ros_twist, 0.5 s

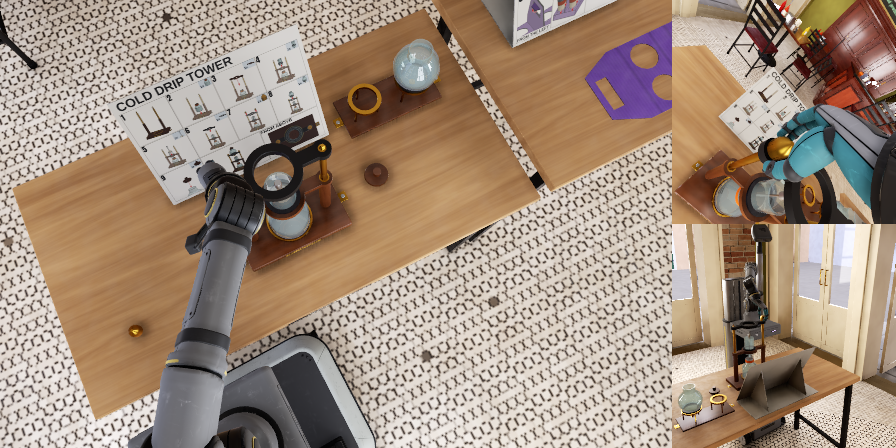R 453 -185 373, -2 -1 -100, 100 3 -2, 35, tips 13 16 104, 18 63 105, 4 63 105. Base. Camera 134 -228 1210, 21 -12 -97, -48 -88 0

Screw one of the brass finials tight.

twist: {linear: {x: 0.001, y: -0.004, z: 0.002}, angular: {x: 0.00, y: 0.00, z: 1.84}}
gripper: {position: 0.035}
thumb: {thumb_x: 0.000, thumb_y: 0.000, thumb_z: 0.000}
index: {index_x: 0.000, index_y: 0.000, index_z: 0.000}
middle: {middle_x: 0.000, middle_y: 0.000, middle_z: 0.000}
cmd_vel: {linear: {x: 0.000, y: 0.000}, angular: {z: 0.000}}
